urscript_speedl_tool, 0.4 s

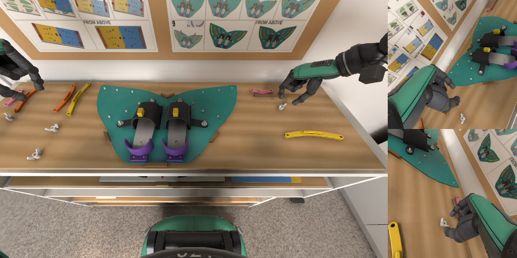R 310 322 347, 0 100 0, -77 0 64, 15, tips 15 25 125, 15 68 125, 7 43 74, -10 40 66, -21 39 59. L -353 200 241, 0 100 1, -52 1 -85, 10, tips 15 -29 124, 15 -64 125, 6 -43 74, -10 -40 66, -21 -39 60. Base. Head 0 43. Camera 387, 0 82 57, 100 0 0

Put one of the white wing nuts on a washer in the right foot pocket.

speedl(in_tool([-0.002, 0.002, 0.027, 0.00, 0.00, 0.00]), a=5) # right
rq_move(214) # right
set_thumb([0.000, 0.000, 0.000]) # right
set_index([0.000, 0.000, 0.000]) # right
set_middle([0.000, 0.000, 0.000]) # right
set_ring([0.000, 0.000, 0.000]) # right
set_little([0.000, 0.000, 0.000]) # right
speedl(in_tool([0.000, 0.000, 0.000, 0.00, 0.00, 0.00]), a=5) # left
rq_move(229) # left
set_thumb([0.000, 0.000, 0.000]) # left
set_index([0.000, 0.000, 0.000]) # left
set_middle([0.000, 0.000, 0.000]) # left
set_ring([0.000, 0.000, 0.000]) # left
set_little([0.000, 0.000, 0.000]) # left
set_base([0.000, 0.000, 0.000])
set_head([0.00, 0.00])
